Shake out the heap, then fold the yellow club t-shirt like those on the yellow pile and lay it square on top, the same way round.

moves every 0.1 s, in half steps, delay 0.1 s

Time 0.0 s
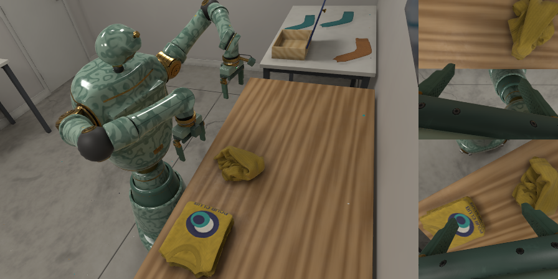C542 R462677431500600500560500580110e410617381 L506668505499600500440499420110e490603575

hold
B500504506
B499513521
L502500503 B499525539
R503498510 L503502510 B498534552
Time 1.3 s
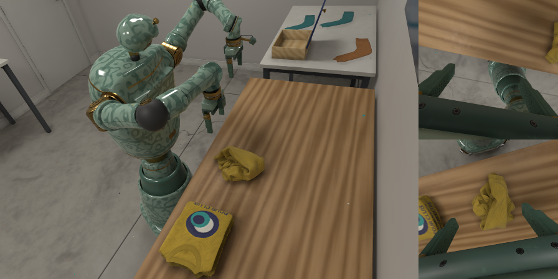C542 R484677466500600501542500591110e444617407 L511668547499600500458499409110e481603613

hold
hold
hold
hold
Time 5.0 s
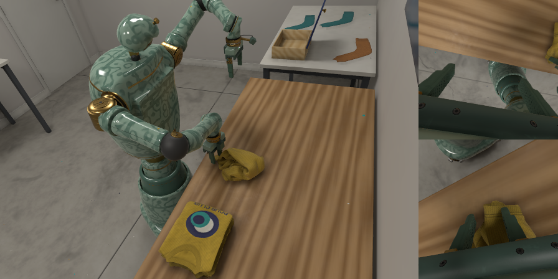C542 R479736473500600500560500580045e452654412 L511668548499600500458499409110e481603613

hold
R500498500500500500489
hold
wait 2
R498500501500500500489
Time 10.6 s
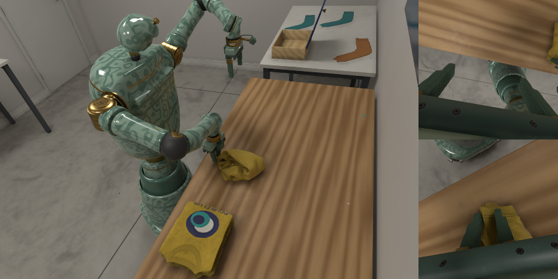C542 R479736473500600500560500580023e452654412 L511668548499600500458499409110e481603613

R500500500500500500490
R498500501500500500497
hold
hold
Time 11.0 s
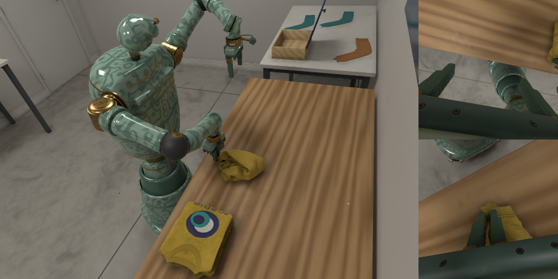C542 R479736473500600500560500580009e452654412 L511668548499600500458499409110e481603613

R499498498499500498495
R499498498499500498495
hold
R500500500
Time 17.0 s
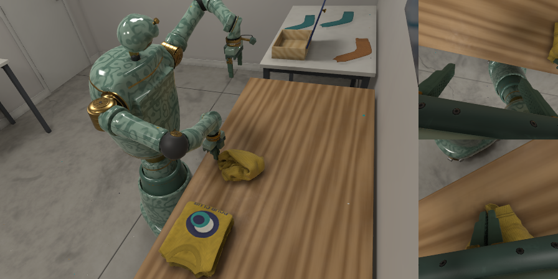C542 R480733473501600500559499580002e452652411 L511668548499600500458499409110e481603613

R515420489506496494500
R517416490506496494500
R517416490506496494500
R517414490506496494500
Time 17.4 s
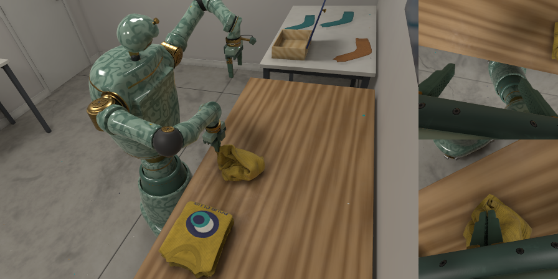C542 R483717471505600505557493582002e449642406 L511668548499600500458499409110e481603613

R517416490506494494500
R517418490506494494500
R517416493509496491500
R517414493510498490500
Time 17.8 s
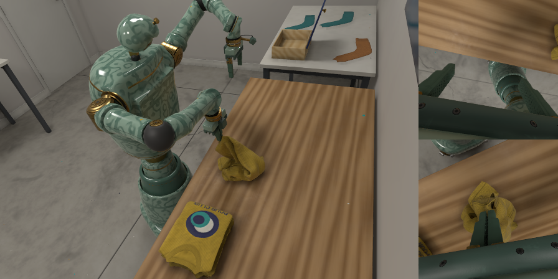C542 R487697468510599511552486584002e444630401 L511668548499600500458499409110e481603613

R517414493511496491500
R518414492511496491500
R518412492510496490500
R518412492512498489500
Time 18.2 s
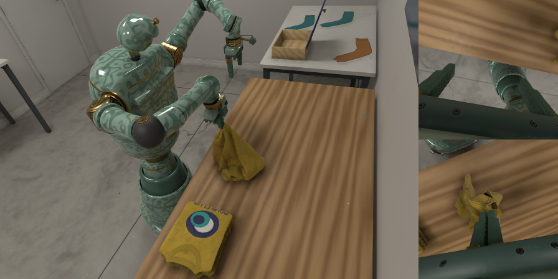C542 R491679466517597519549475584002e439624398 L511668548499600500458499409110e481603613

R518412492512498489500
R518414492510496490500
R517416493510496490500
R517414493513496490500
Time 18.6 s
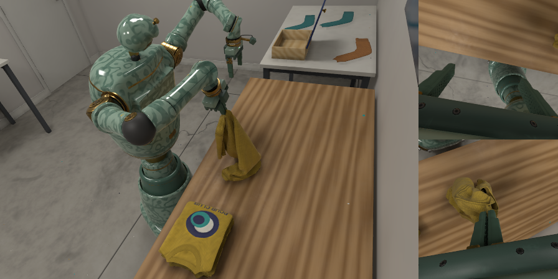C542 R495660465524593527544465583002e434618396 L511668548499600500458499409110e481603613

R517412493513496490500
R517412493510496490500
R517412493510498490500
R517412493510498490500
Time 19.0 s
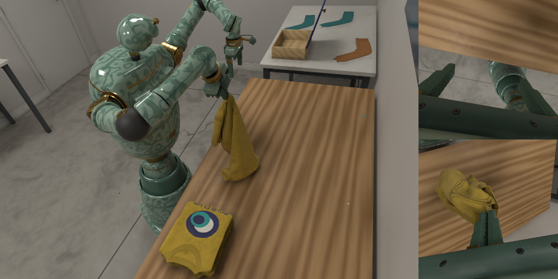C542 R498644463529589535540456581002e433615396 L511668548499600500458499409110e481603613

R517414493512496489500
R517412493512496489500
R517412493510498490500
R516412496510498490500
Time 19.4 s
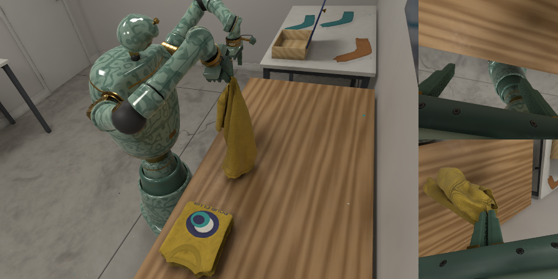C542 R502623461535583544533446577002e431608399 L511668548499600500458499409110e481603613

R516416496510496490500
R515422494510496490500
R510440494509498491500
R507458496
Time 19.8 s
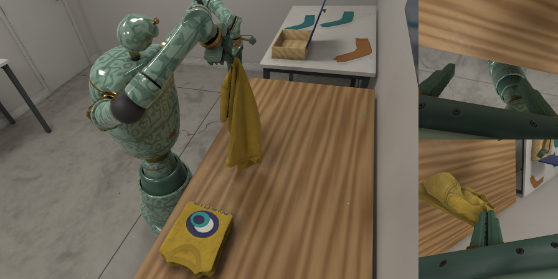C542 R505608460539578550528439574002e432604402 L511668548499600500458499409110e481603613

R502478499503500496500
hold
hold
R500500500
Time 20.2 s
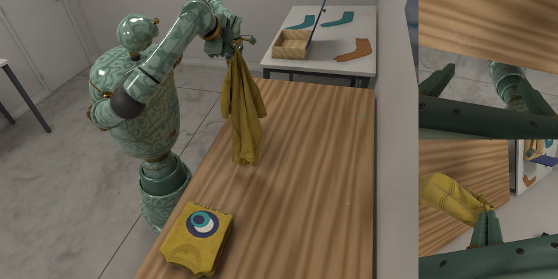C542 R506602460541575552526436572002e432602403 L511668548499600500458499409110e481603613

hold
hold
hold
hold
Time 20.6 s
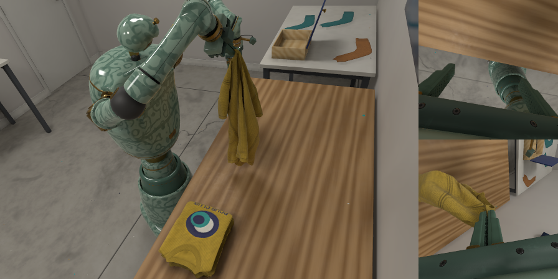C542 R506602460541575552526436572002e432603403 L511668548499600500458499409110e481603613

hold
hold
hold
hold
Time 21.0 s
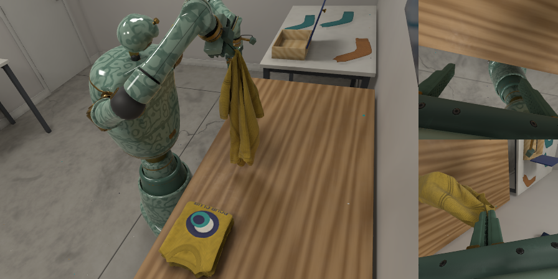C542 R506602460541575552526436572002e432603403 L511668548499600500458499409110e481603613

hold
hold
hold
hold
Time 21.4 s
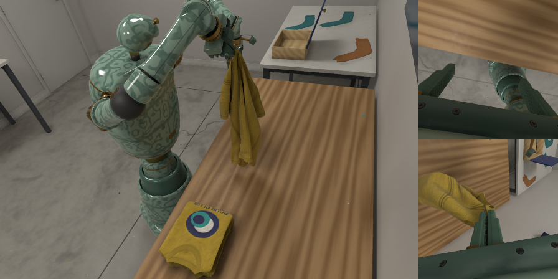C542 R506602460541575552526436572002e432603403 L511668548499600500458499409110e481603613

hold
hold
hold
hold
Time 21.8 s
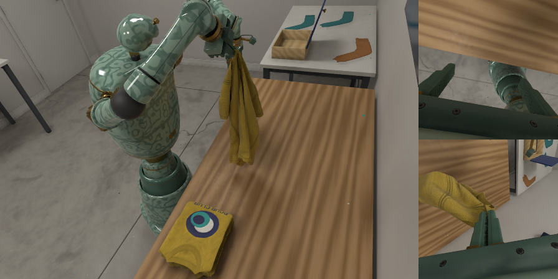C542 R506602460541575552526436572002e432603403 L511668548499600500458499409110e481603613

hold
hold
hold
hold
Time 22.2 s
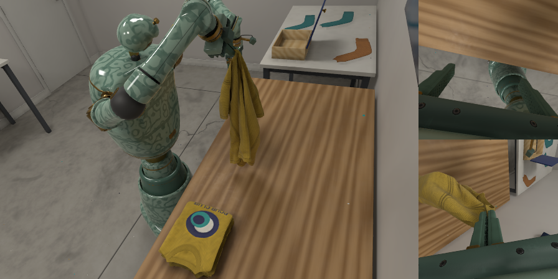C542 R506602460541575552526436572002e432603403 L511668548499600500458499409110e481603613

hold
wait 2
R495498503502498499500
R491498505503494498500
R486498508505490497500
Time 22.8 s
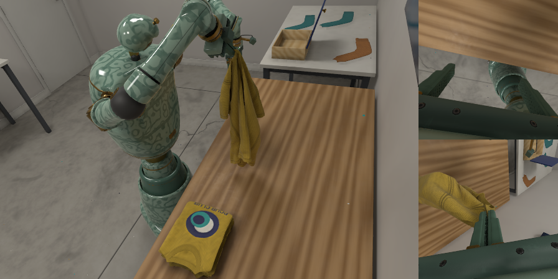C542 R506602460541575552526436572002e432603403 L511668548499600500458499409110e481603613

R484498511505486497500
R480498513505484497500
R478496514507484496500
R478496514508484493500
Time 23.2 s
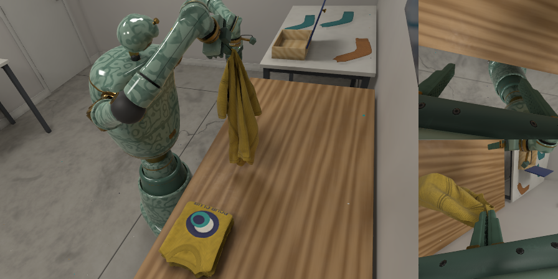C542 R503602462537572559517433572002e432605401 L511668548499600500458499409110e481603613

R476498514508484493500
R478498514507484496500
R478498514507484496500
R478496514507482496500
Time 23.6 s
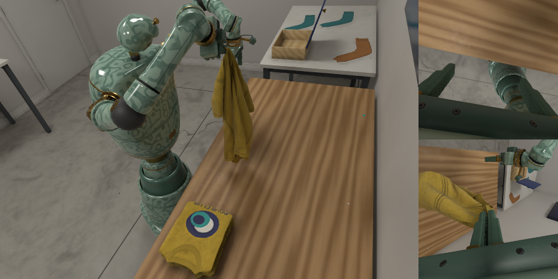C542 R498602465532567567505428569002e432609398 L511668548499600500458499409110e481603613

R477498513507482496500
R477496515507484496500
R477498515509484495500
R478498514509484495500
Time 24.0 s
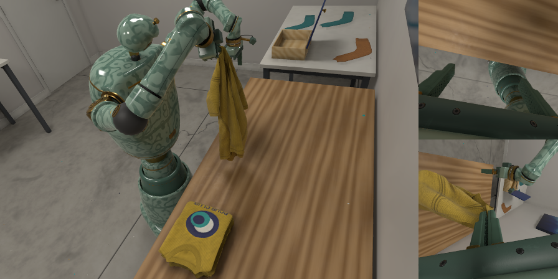C542 R493601468525562574495425565002e432613397 L511668548499600500458499409110e481603613

R477496513507482496500
R477496513507482496500
R477498515507484496500
R478498514507484496500
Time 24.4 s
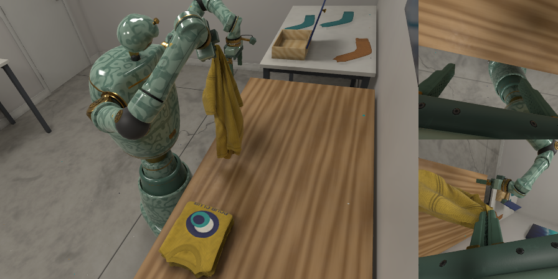C542 R489601471518558579485422561002e433615396 L511668548499600500458499409110e481603613

R479496512507486496500
R484498509505488497500
R488498507503492498500
hold
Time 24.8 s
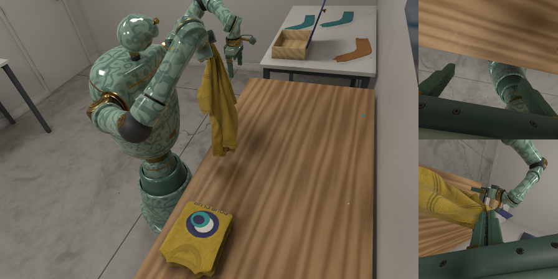C542 R485601473512554583477420555002e434618396 L511668548499600500458499409110e481603613

hold
hold
hold
L501498502
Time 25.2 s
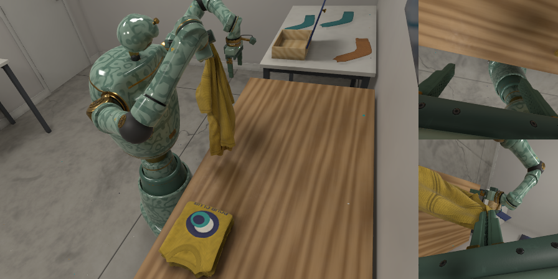C542 R484601474511553584476419554002e434618396 L511668548499600500458499409110e481603613

L506498503496496497500
L514498504493490492500
L524496507490484490500e488508516
L533494509488480486500e484510520
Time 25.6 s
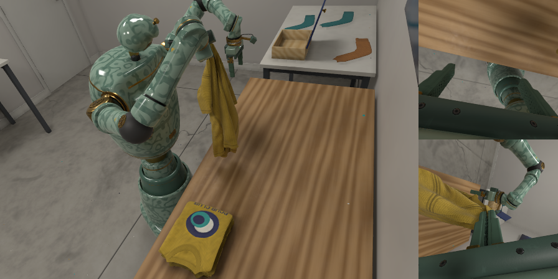C542 R485601474511553584476419554002e434618396 L514668548503600496463498407110e480605615

L543492511484476484500e483520528
L551490513478474480500e482530533
L557488516474470478500e478536538
L562486516470466475500e478542538
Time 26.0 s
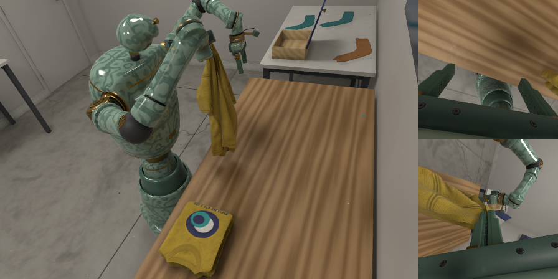C542 R485601473511553584476419554002e434618396 L524666550516597484479488403110e476610622

L568484515468464475500e479550537
L573480512462466473500e483560535
L576478508457466471500e486572533
L577474503454468471500e495576524
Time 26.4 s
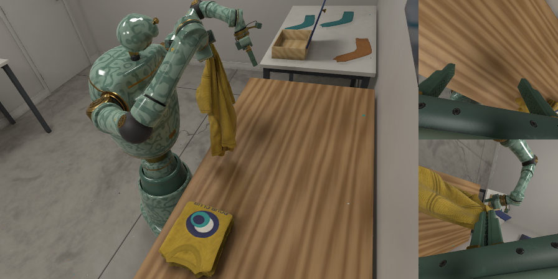C542 R485601473511553584476419554002e434618396 L537663553536588469498468405110e473619627

L577472491451472470500e503584517
L574466477449478471500e512588509
Re502500499 L570458461445482471500e523588496
L564448442444490469500e532584484
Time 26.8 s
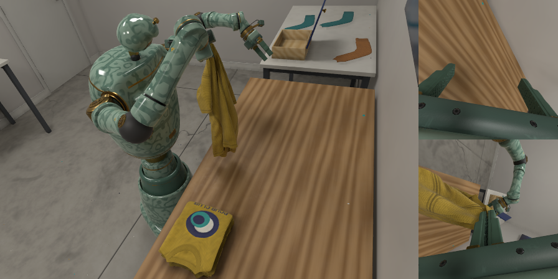C542 R485601474511553584476419554002e434618396 L553657551560564451506436423110e473636631

L554436420443498468500e546578468
L538418396444508465500e555566455
L520404379445516459500e561554445
L500384369450526452500e567538435
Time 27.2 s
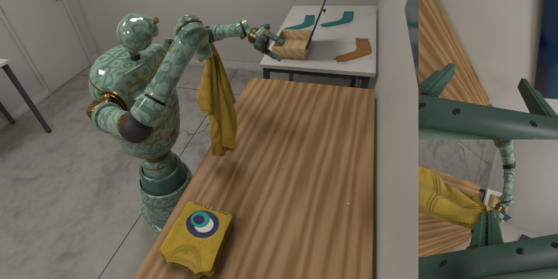C542 R485601474511553584476420554002e434618396 L564644535570525434491411456110e483653625

L477370369459534443500e567518431
L456370380468538435500e560500435
L437384400479540429500
L426404417487538427500
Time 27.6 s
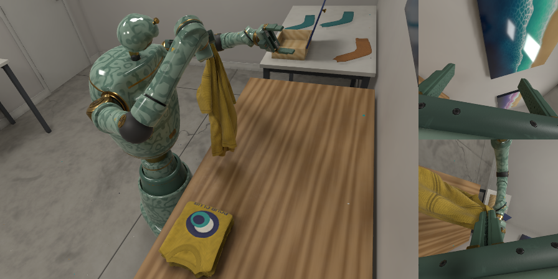C542 R485601473511553584476419554002e434618396 L560619508553478418450414491110e496657611

L420426430494536428500e535472455
L411448439499536428500e531468457
L405470445504538429500
L406490454509538433500
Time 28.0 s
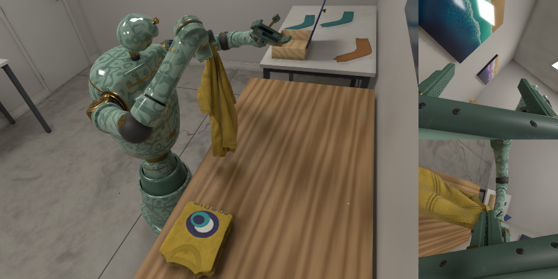C542 R485601474511553584476419554002e434618396 L543602492510455411414452515110e504651600

L408508462514540435500e519452464
L414524473517538440500e516448466
L421536482522538444500e512446468
L434544493525538450500e509448470
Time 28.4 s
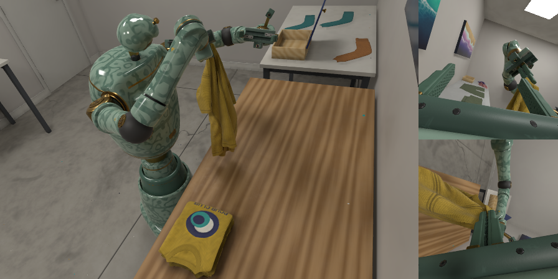C542 R485601474511553584476419554002e434618396 L524604484465468412408493539110e509642593

L446548502528536455500e507450471
L458548512530532460500e502452476
L467546518531530465500e499450478
L477540524532526471500e497452479
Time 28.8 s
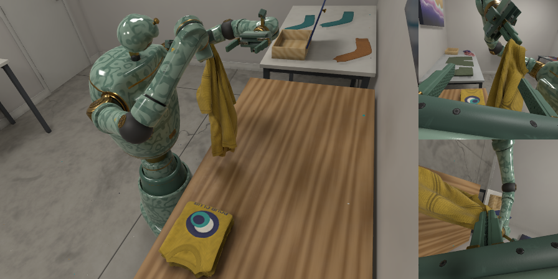C542 R485601473511553584476419554002e434618396 L513614484437501422423513562110e510631587

L485534527532522475500e496456480
L491528530530518479500e492458486
L496522530527514483500
L498514529524512486500
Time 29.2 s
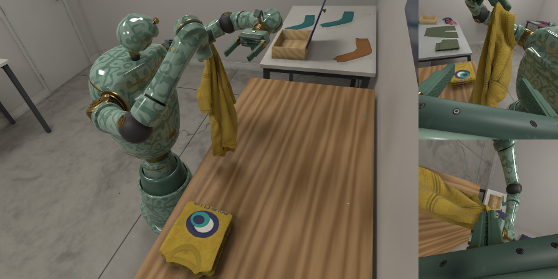C542 R485601474511553584476419554002e434618396 L510622490429530437437511577110e509622583

L499508528521510488500
L501506522517508490500
L501504518515504494500e495478491
L501502513511502496500e494478494
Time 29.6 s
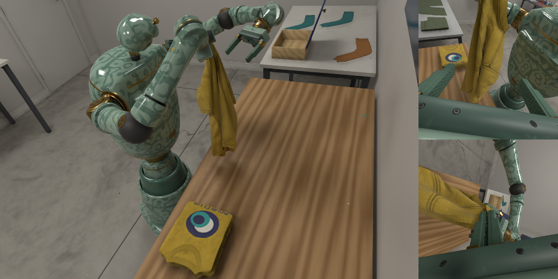C542 R485601474511553584476419554002e434618396 L510625496428546449443503582110e507616581

L499500510507502496500
hold
hold
hold
